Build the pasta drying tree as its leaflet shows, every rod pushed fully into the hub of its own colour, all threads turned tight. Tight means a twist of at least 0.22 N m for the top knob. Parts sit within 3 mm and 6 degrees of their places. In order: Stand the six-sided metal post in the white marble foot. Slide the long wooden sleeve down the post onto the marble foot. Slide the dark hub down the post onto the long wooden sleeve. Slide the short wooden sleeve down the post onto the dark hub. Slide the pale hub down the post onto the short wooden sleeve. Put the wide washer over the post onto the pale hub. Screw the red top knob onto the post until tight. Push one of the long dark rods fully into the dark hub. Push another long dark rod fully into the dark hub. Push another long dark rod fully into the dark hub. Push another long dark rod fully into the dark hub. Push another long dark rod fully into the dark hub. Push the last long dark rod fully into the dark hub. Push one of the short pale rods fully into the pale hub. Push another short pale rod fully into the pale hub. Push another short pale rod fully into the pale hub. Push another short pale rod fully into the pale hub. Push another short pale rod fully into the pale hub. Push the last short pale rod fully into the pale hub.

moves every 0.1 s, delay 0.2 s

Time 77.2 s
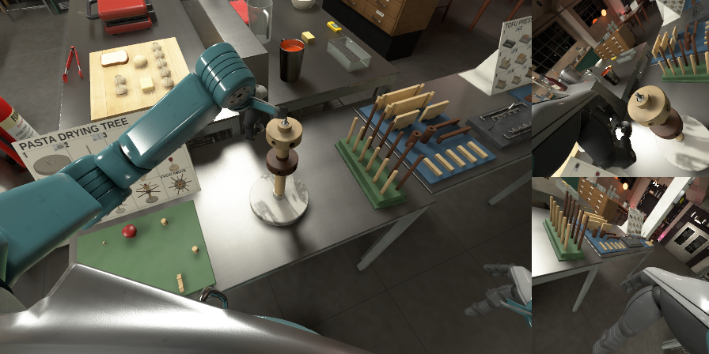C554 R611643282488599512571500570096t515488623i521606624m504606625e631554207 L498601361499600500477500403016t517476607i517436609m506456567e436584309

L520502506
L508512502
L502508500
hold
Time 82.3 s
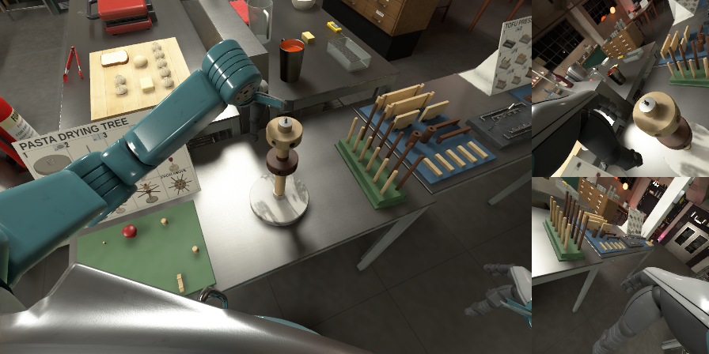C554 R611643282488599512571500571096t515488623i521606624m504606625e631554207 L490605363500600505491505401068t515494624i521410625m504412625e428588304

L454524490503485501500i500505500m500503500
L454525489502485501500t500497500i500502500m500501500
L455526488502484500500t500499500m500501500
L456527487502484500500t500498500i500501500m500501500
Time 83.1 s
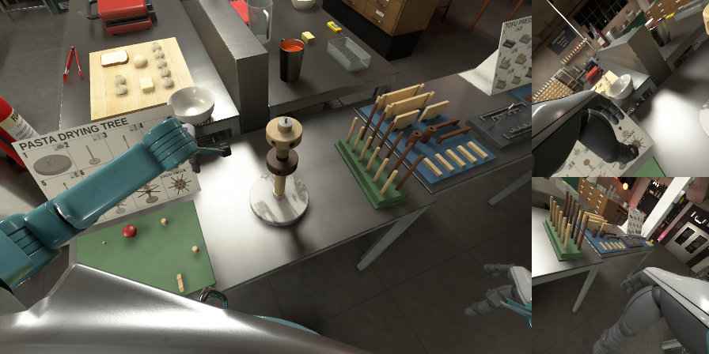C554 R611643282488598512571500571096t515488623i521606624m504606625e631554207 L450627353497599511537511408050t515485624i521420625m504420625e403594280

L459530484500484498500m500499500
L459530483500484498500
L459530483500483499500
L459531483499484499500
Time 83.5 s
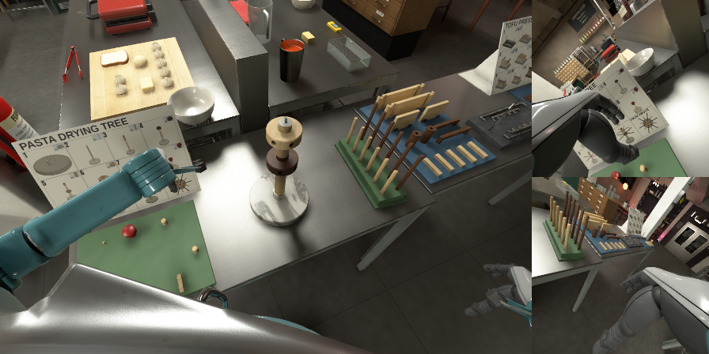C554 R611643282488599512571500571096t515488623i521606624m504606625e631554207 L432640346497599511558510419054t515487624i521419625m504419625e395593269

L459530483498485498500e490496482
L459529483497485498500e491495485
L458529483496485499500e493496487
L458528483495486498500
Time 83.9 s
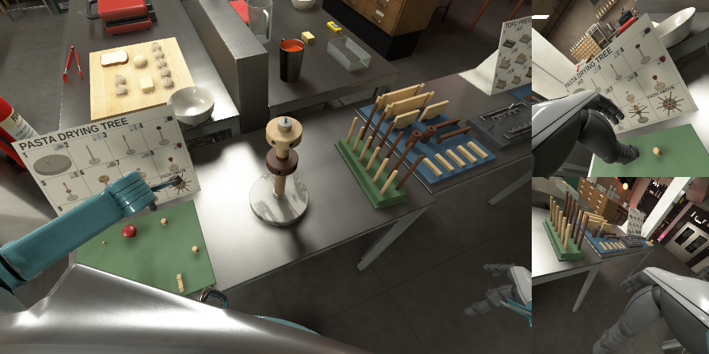C554 R611643282488599512571500571096t515488623i521606624m504606625e631554207 L414653338498600508576506435054t515487624i521419625m504419625e391592260

L460528485495488498500
L472529489496492499500
L485528494498496500500
L495517498499498500500
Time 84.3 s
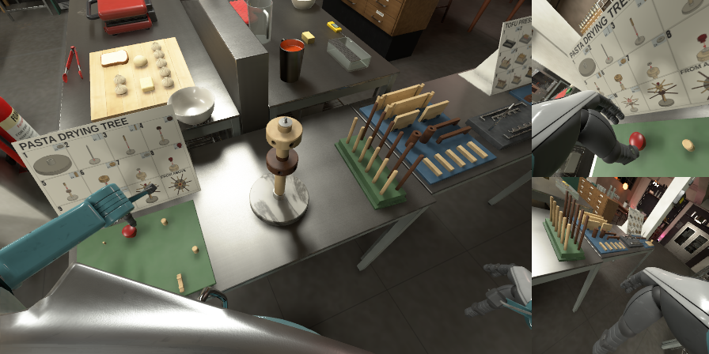C554 R611643282488599512571500571096t515488623i521606624m504606625e631554207 L398666332500600500586500449054t515488624i521419625m504419625e390591257

L499506500
hold
hold
L500509500
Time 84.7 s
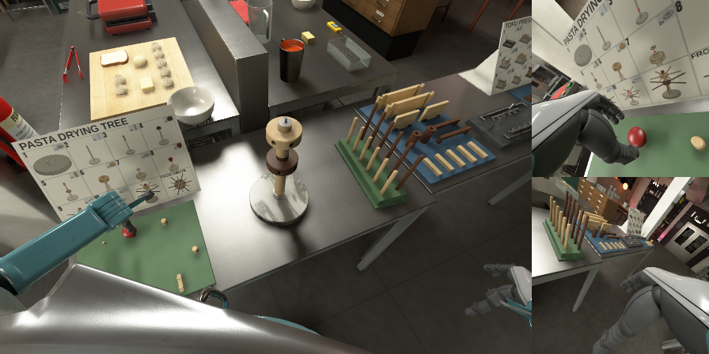C554 R611643282488599512571500571096t515488623i521606624m504606625e631554207 L397670331500600500587500450054t515488624i521419625m504419625e392593257

L499518501
L499521501
L500519500501500500500
L500517499
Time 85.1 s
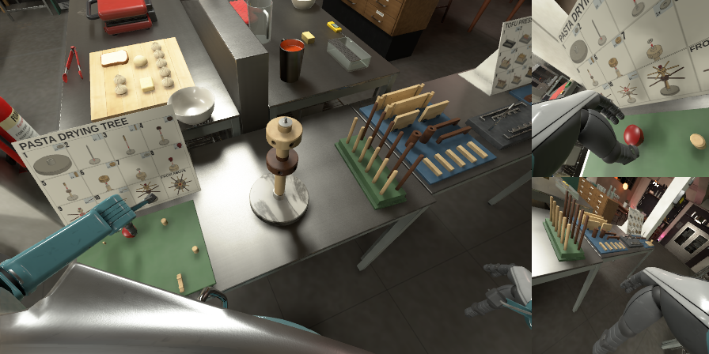C554 R611643282488599512571500571096t515488623i521606624m504606625e631554207 L397676332500600499587500450054t515488624i521419625m504419625e395595258

L500514500
L500508500
L500502500
Le498498502
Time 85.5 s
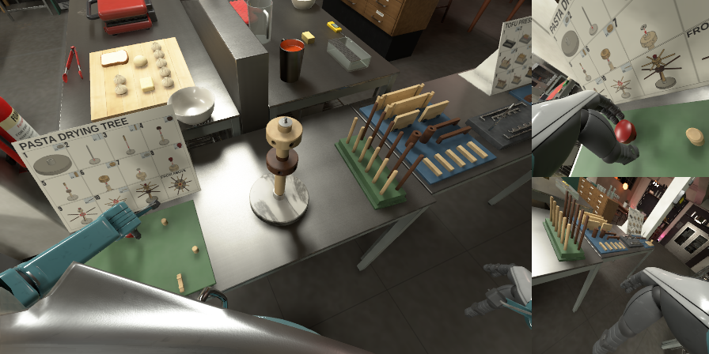C554 R611643282488599512571500571096t515488623i521606624m504606625e631554207 L397682332500600500587500450054t515488624i521419625m504419625e398598258

hold
hold
Lt500497500i500503500m500503500
Lt500495500i500505500m500505500
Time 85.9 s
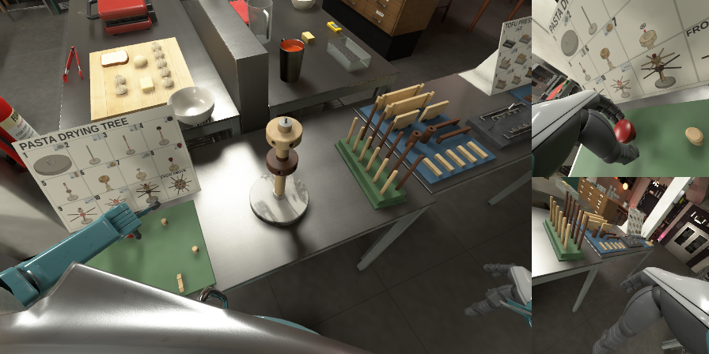C554 R611643282488599512571500571096t515488623i521606624m504606625e631554207 L397682331500600500587500450054t515487624i521419625m504419625e398597259

Lt500495500i500505500m500505500
Lt500496500i500505500m500505500
Lt500496500i500505500m500505500
Lt500496500i500505500m500505500
Lt500496500i500505500m500505500
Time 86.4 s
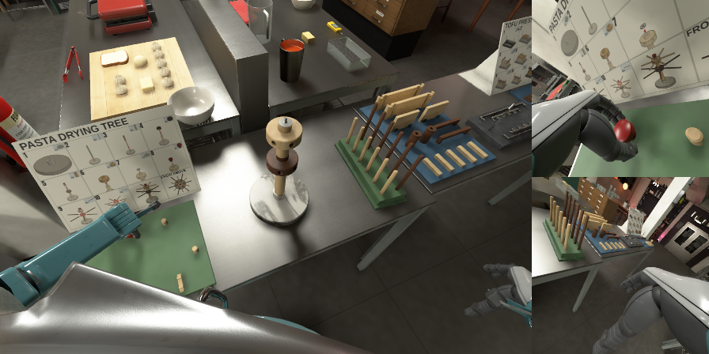C554 R611643282488599512571500571096t515488623i521606624m504606625e631554207 L397682332500600500587500450042t515482624i521426625m504425625e398597259

Lt500496500i500505500m500505500
Lt500499500i500501500m500505500
Lt500501500m500505500
Lt500489498i500508498m500502499
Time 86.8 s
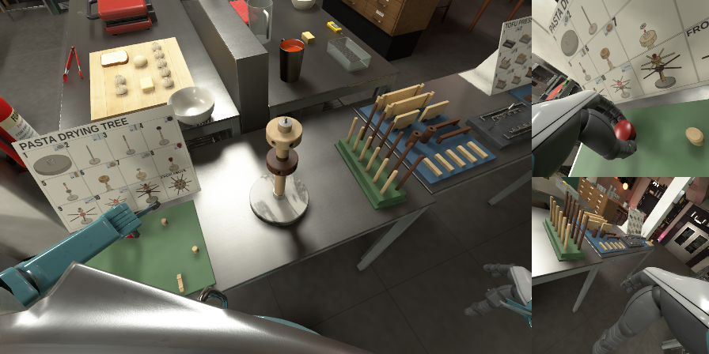C554 R611643282488599512571500571096t515488623i521606624m504606625e631554207 L397682332500600500587500450034t515479625i521430626m504431625e397597259

Lt501478494i500515496m500505497
L500499500t502477494
L500490500t502478494i499515496m500507498
L501480501
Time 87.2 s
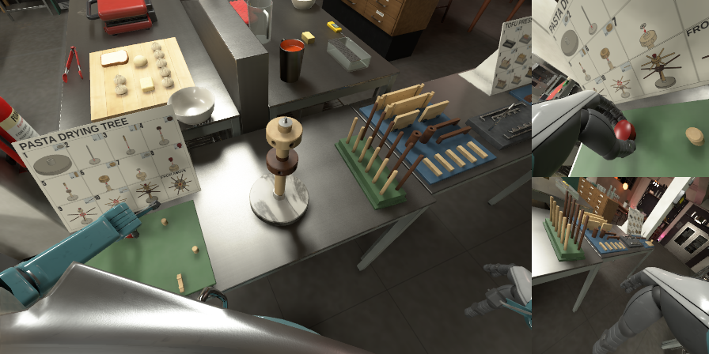C554 R611643282488599512571500571096t515488623i521606624m504606625e631554207 L397682331500600500587500450031t515477624i522431625m504432625e397597259

L507471505498503498500t502478494i499516496
L514464510497505495500t503477494
L520459513496507494500t503475493i499517495m501508497e485485510
L524458515495508493500t503472492i499519494m501509497e487485515
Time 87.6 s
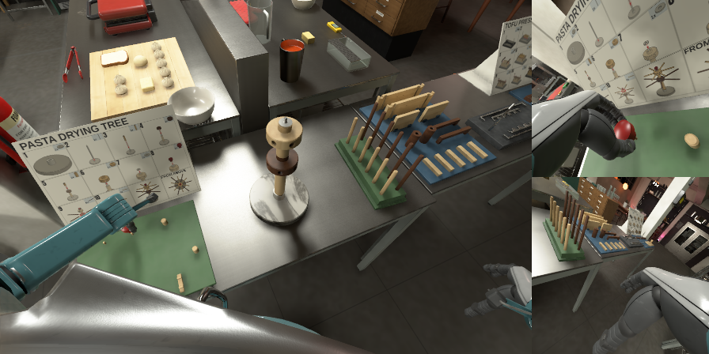C554 R611643282488599512571500571096t515488623i521606624m504606625e631554207 L400670334503600498585496447030t515477624i521432626m504432625e392593259

L526457516495509494500t503470490i499520493m500510496
L527457516496509495500
L528457515497509497500
L529458515498510499500
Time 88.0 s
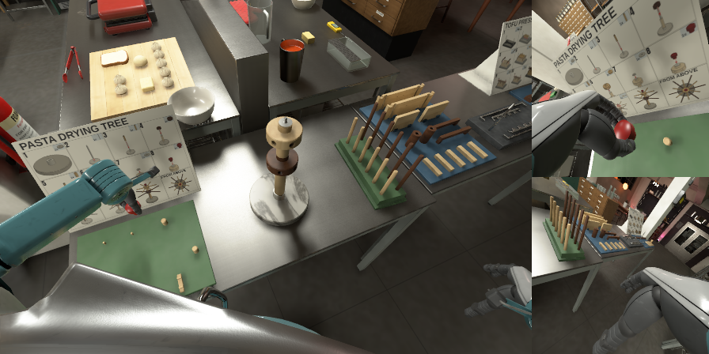C554 R611643282488599512571500571096t515488623i521606624m504606625e631554207 L411652340511599491577486437030t515477624i521432625m504433625e389588265

L531458514499510501500
L532459513500510502500
L533460512501510502500
L534460512502510503500e513497527
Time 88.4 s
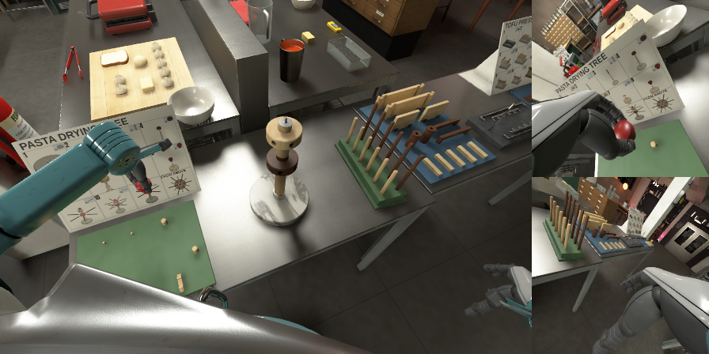C554 R611643282488599512571500571096t515488623i521606624m504606625e631554207 L424634346509599488567486427030t515477624i521432625m503433625e391587275

L534461512504510503500
L534462513505510503500
L533465512505509502500
L531468511505508502500
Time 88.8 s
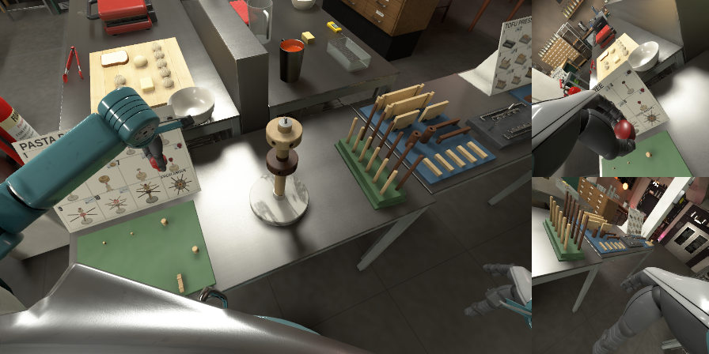C554 R611644282488599512571500571096t515488623i521606624m504606625e631555207 L439617351502600493556493417030t515477624i521432625m503433625e398586287

L526474508505507501500
L518481506504505501500
L509491503502503500500
L503497501
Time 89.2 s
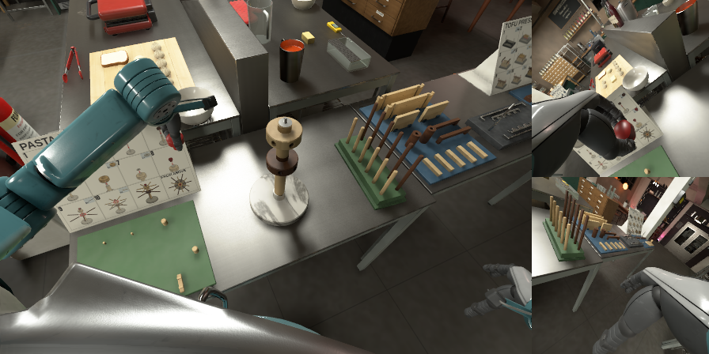C554 R611644282488599512571500571096t515488623i521606624m504606625e631555207 L449605355499600500547500412030t515477624i521432625m503433625e405585295

hold
hold
hold
R500495500e499497498 L500495501e504500499
R500488500e498492496 L500488501e509497497
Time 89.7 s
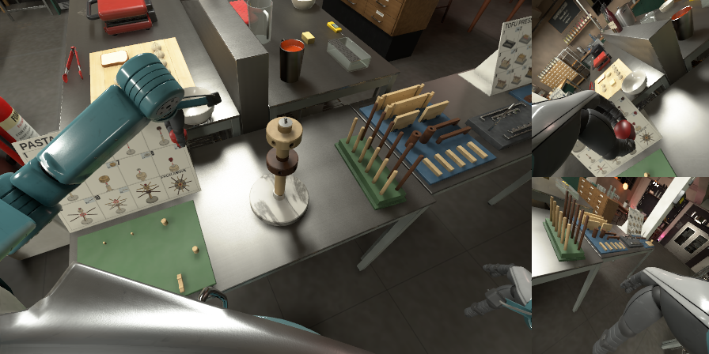C554 R611644282488599512571500571096t515488623i521606624m504606625e631555207 L450605355500600500546500411030t515477624i521432625m503433625e406585295

R500480500e498485495 L500480500e512493495
R500475500e498481494 L500475499e513490496
R500476500e498481495 L500476499e512488497
R500479500e498482496 L500478500e510487497
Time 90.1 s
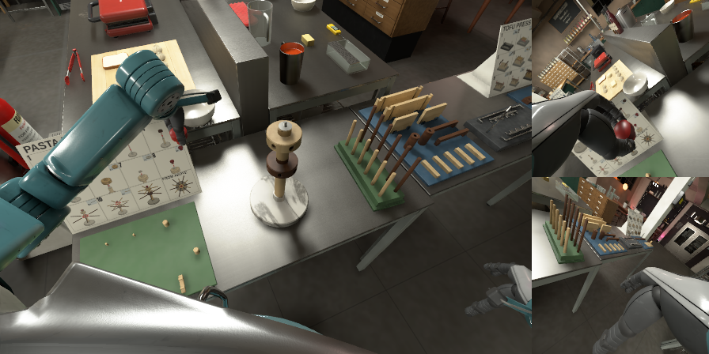C554 R612642282488599512571500571096t515488623i521606624m504606625e630554205 L450604356500600500546500411030t515477624i521432625m503433625e410588294

R500480500e498483497 L500480500e510487496
R500480500e498483496 L500480500e510487496
R500480500e498484495 L500480500e512488496
R500483500e497488495 L500484500e513490494
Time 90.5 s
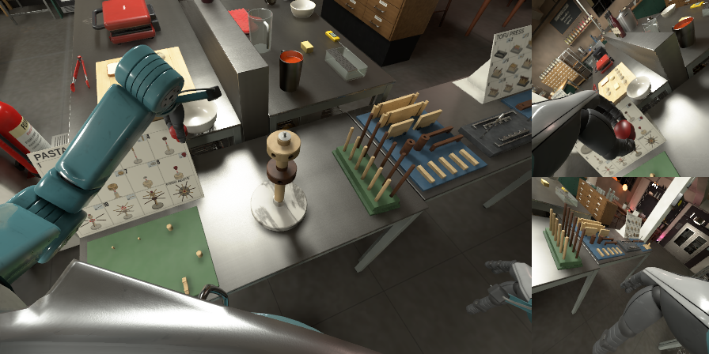C554 R612642283488599512571500570096t515488623i521606624m504606625e630555204 L451603356500600500546500411030t515477624i521432625m503433625e415591293

R500490500e495495495 L500491500e513495491
Re496500496 L500497500e509500494
R500500500 Le504501498
hold
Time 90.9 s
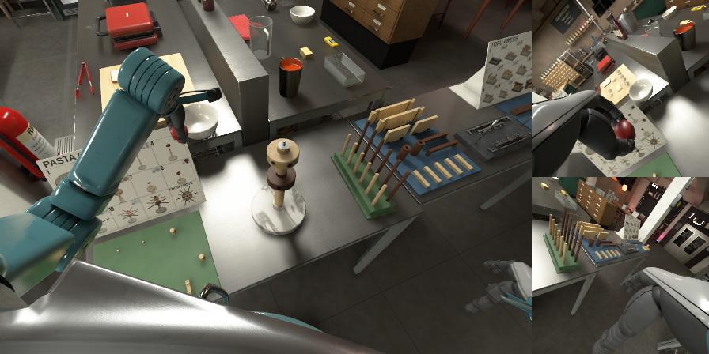C554 R612643283488599512571500570096t515488623i521606624m504606625e628560203 L451605357500600500546500411030t515477624i521432625m503433625e420597291

hold
hold
B500499496
B500499484
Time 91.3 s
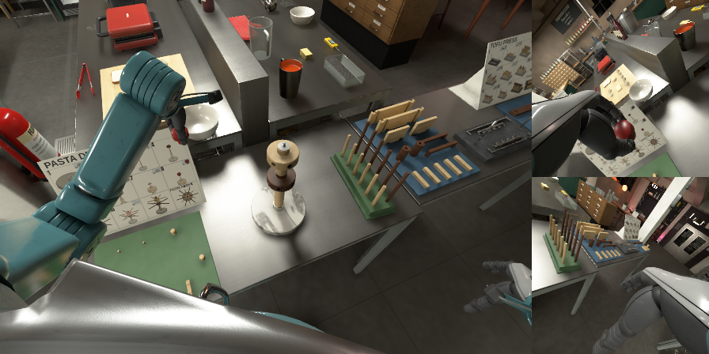C554 R612644283488599512571500570096t515488623i521606624m504606625e628560202 L451605357500600500546500411030t515477624i521432625m503433625e420597290

B500500469
B500501454
B500501443
B500501436
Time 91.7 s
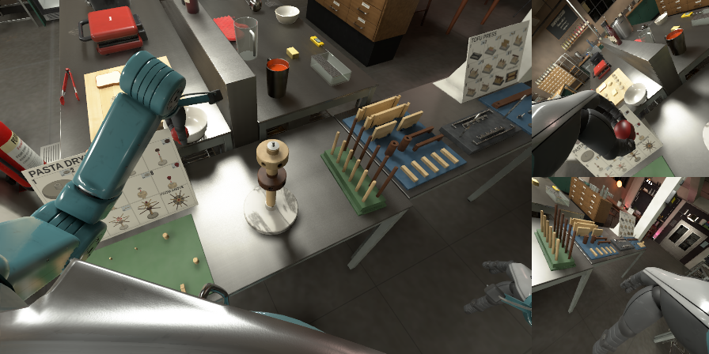C554 R612643283488599512571500570096t515488623i521606624m504606625e628560202 L451605357500600500546500411030t515477624i521432625m503433625e420597290

B501501433
B501501432
B500501436
B500500444
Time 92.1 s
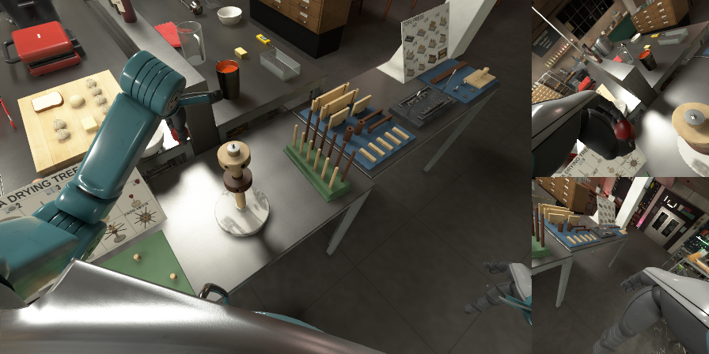C554 R612643283488598512571500570096t515488623i521606624m504606625e628560202 L451605357500600500546500411030t515477624i521432625m503433625e420597291

B500500454
B500500467
B500500483
hold
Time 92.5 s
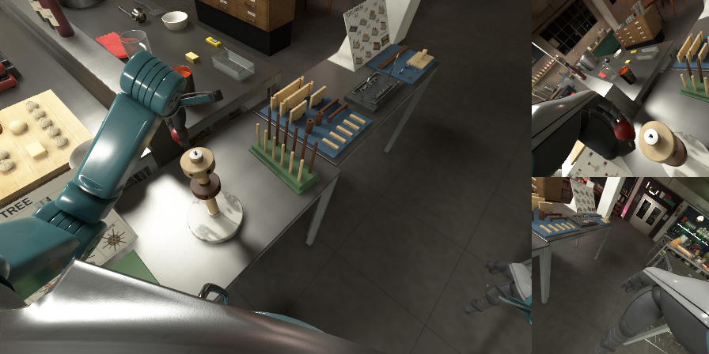C554 R612643283488598512571500570096t515488623i521606624m504606625e628560203 L451605357500600500546500411030t515477624i521432625m503433625e420597291

hold
hold
hold
Lt504471490m501509497
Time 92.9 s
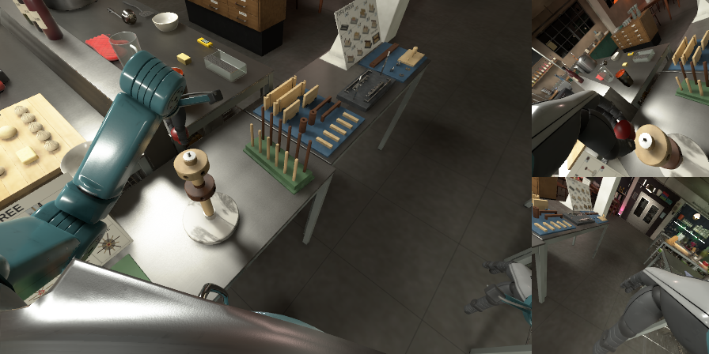C554 R612643283488599512571500570096t515488623i521606624m504606625e628560202 L451605357500600500546500411030t515477624i521432625m503433625e420597291

hold
hold
L500507502
L500515503
L500520502
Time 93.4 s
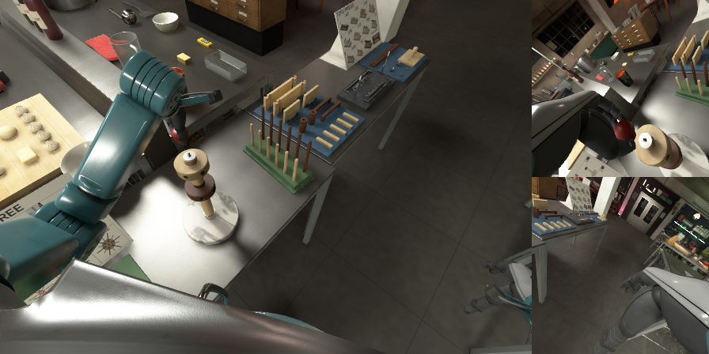C554 R612643283488599512571500570096t515488623i521606624m504606625e628560202 L451605357500600501546500411030t515477624i521432625m504432625e420597290

L500520501
L500513500
hold
hold
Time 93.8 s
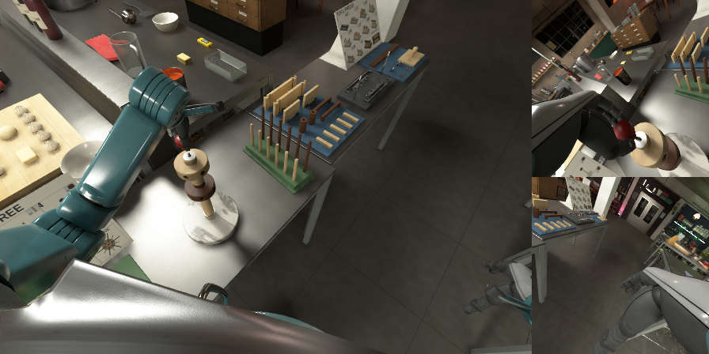C554 R612643283488599512571500570096t515488623i521606624m504606625e628560202 L451613358500600500546500411030t516477624i521431625m504432625e419599287

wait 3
L499499500
hold
L499500500
hold
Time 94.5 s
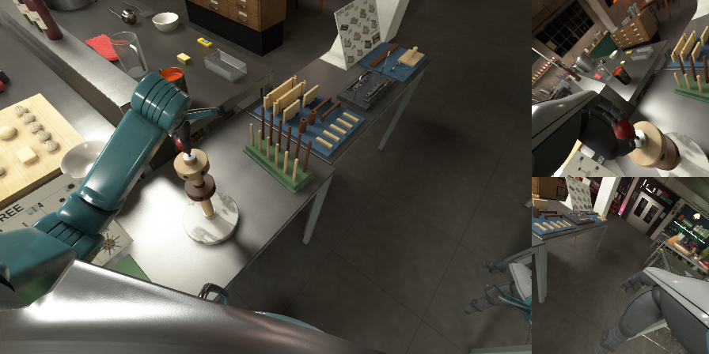C554 R612643283488599512571500570096t515488623i521606624m504606625e628560202 L450613358500600500546500411030t516477624i521431625m504432625e419599286

hold
L502506500499500500500
L503511500
L502511500
L501509500
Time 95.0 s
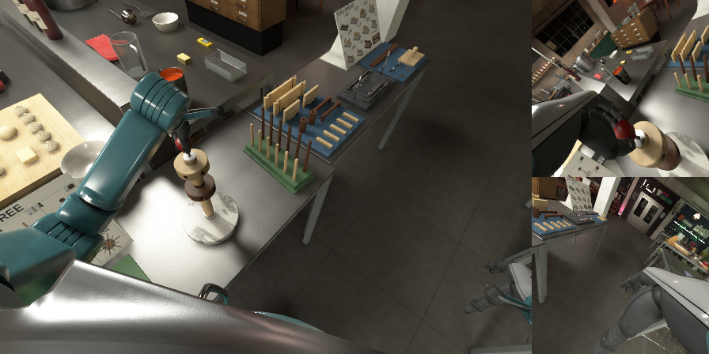C554 R612643283488599512571500570096t515488623i521606624m504606625e628560202 L451615358500600499546500411030t516477624i521431625m504432625e420599286

hold
L500502500
hold
hold
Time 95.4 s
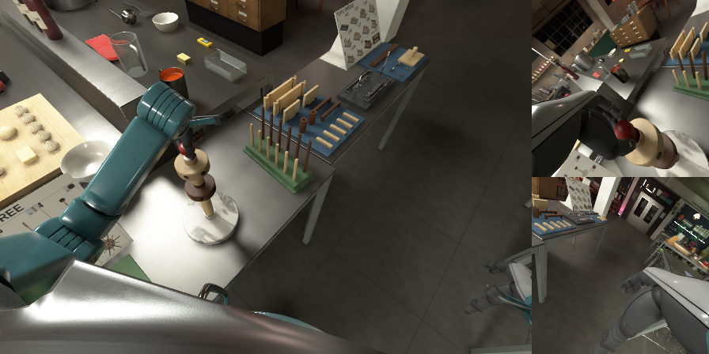C554 R612643283488599512571500570096t515488623i521606624m504606625e628560202 L451618358500600500546500411030t516477624i521432625m504432625e420600285

L500500500499523500500
L500500500499546500500
L499500499499555500500
L499500499500556499500
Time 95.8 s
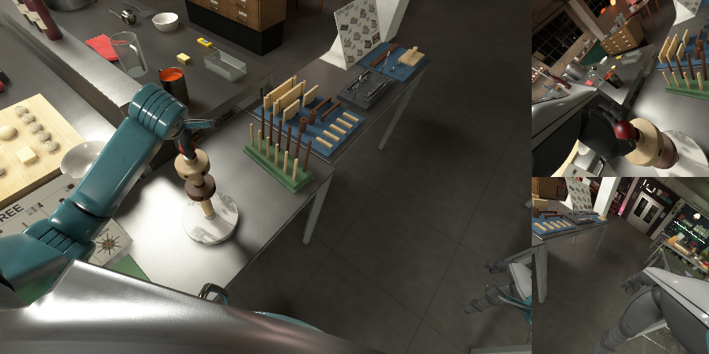C554 R612644283488598512571500570096t515488623i521606624m504606625e628560202 L451618358499600499515499401030t516477624i521431625m504433625e411598282

L499500499500556498500
L499500499499556499500
L499500500499556499500
L499500501499556499500
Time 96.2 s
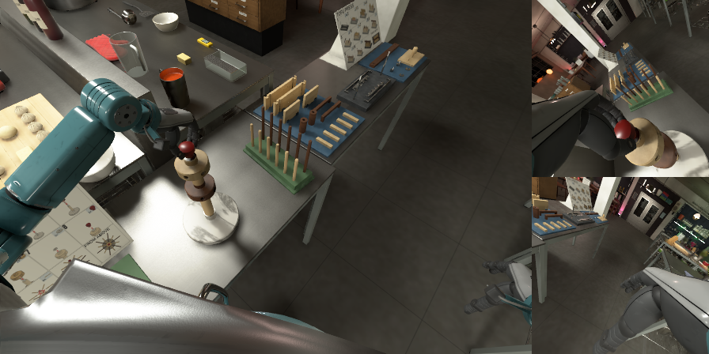C554 R612643283488599512571500570096t515488623i521606624m504606625e628560203 L451618357499600499438498422030t516477624i521431625m504433625e395586283

L499500501499556499500e514488530
L499500500499556499500
L500500500499556499500t501471490i499521493
L500500501500556499500
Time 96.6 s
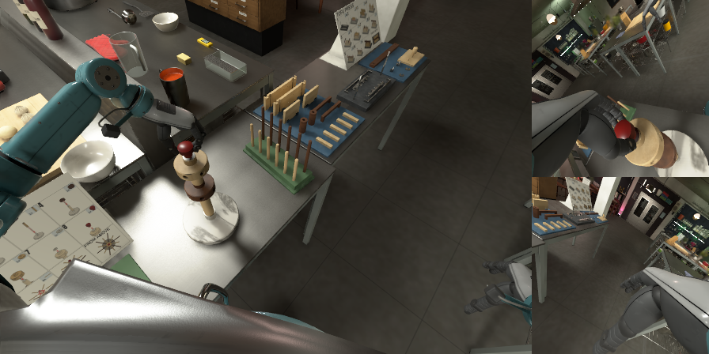C554 R612643283488599512571500570096t515488623i521606624m504606625e628560202 L450618357499600499400499493030t517477624i521431625m504433625e400580296

L500500501500556499500
L501500500500556500500e535472536
L501500500500555500500e532465533
L499500501500555500500e532465528
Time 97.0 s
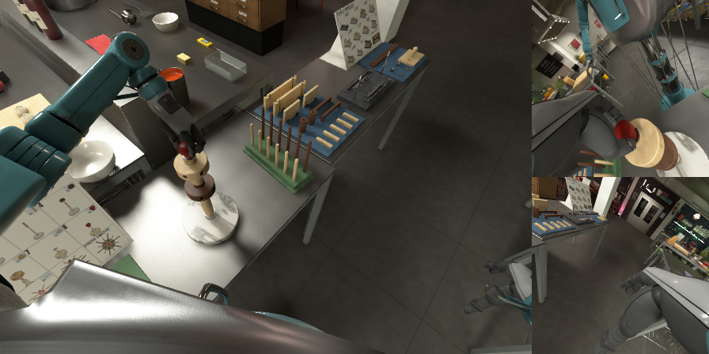C554 R612643283488599512571500570096t515488623i521606624m504606625e628560202 L451618357501600499428501569030t516477624i521431625m504433625e415571312

L499500502500555500500e533469522
L500499502501556500500e527473517
L500499502501556500500e518473512
L500500501500552501500e510477507
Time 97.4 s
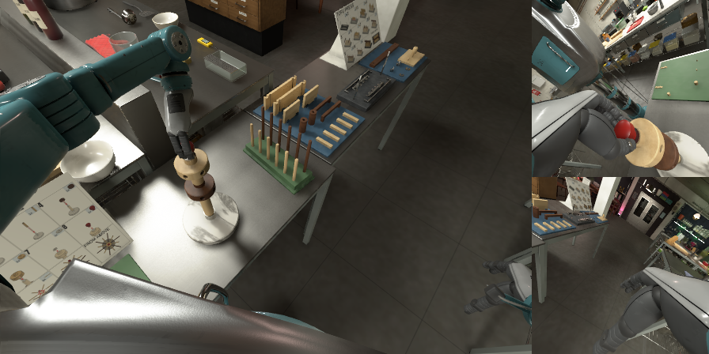C554 R612643283488599512571500570096t515488623i521606624m504606625e628560202 L450618358501600499501501600030t516477624i521431625m504433625e427558321

L500500500500533501500
L500499500500512500500
hold
hold
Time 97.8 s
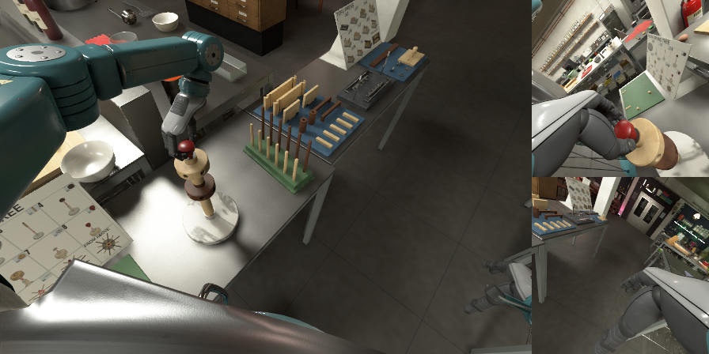C554 R612643283488599512571500570096t515488623i521606624m504606625e628560203 L450618358500600499549501587030t516477624i521431625m504433625e429552323

hold
Lt500479495i500515496m501507498
Lt500494499i500504499m500502499
Lt500501500i500499500m500499500
L500500500t500501500i499498500m500499500
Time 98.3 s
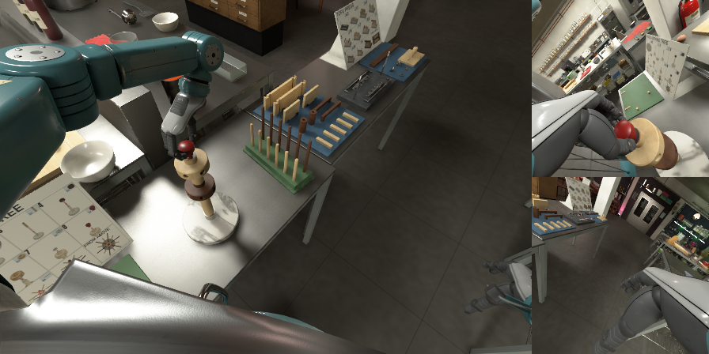C554 R612643283488599512571500570096t515488623i521606624m504606625e628560202 L450618358500600499549501587030t516477624i521431625m504432625e429552323

Lt500501500i500498500m500498500
Lt500502500i500498500m500498500
Lt500505500i500495500m500493500
Lt500504500m500494500
Lt500502500m500496500
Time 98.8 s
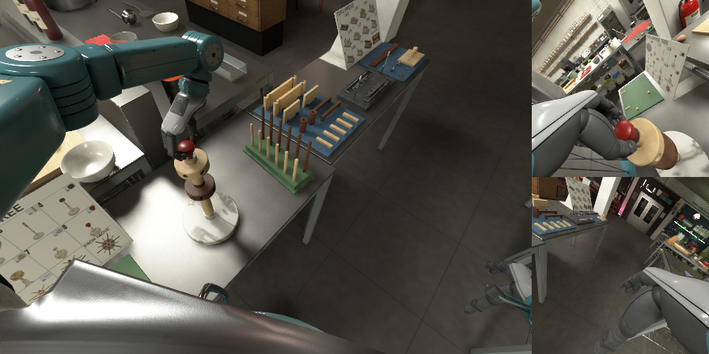C554 R612643283488599512571500570096t515488623i521606624m504606625e628560202 L450618358500600499549501587037t516480624i521428626m504429625e429552323

hold
Lt500499500
L501499499
L501498499500495500500e500494501
L500499499500476500500e499496501
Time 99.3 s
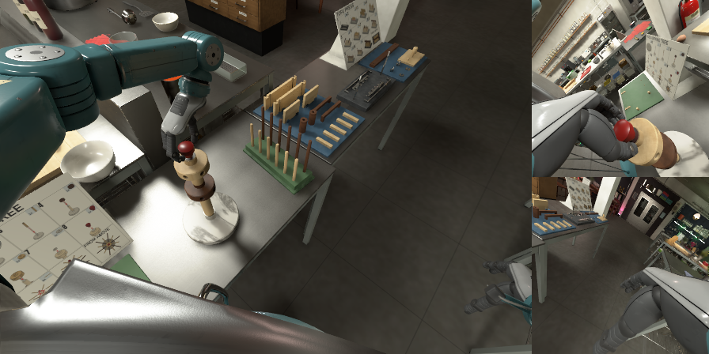C554 R612643283488599512571500570096t515488623i521606624m504606625e628560202 L450618358500600499549501587044t516483624i521424626m504424625e429552323

L500500500500456500500
L500500500500447500500
L500500500500446501500
L499500500500447501500e464500489
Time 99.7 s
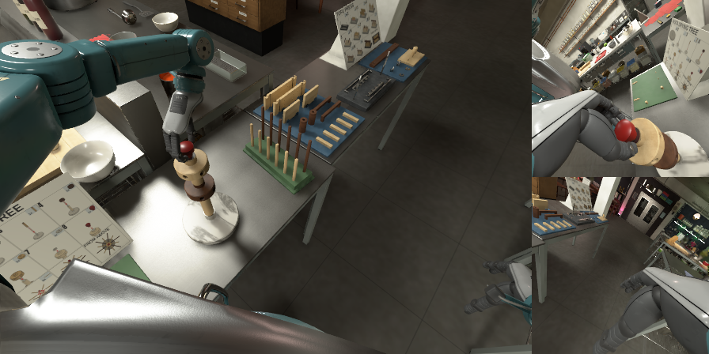C554 R612643283488599512571500570096t515488623i521606624m504606625e628560202 L451618358500600499507501600043t516482624i521424626m504424625e426552323

L499500500500447500500
L500500500501446500500
L500500499501446500500
L499499499501446500500
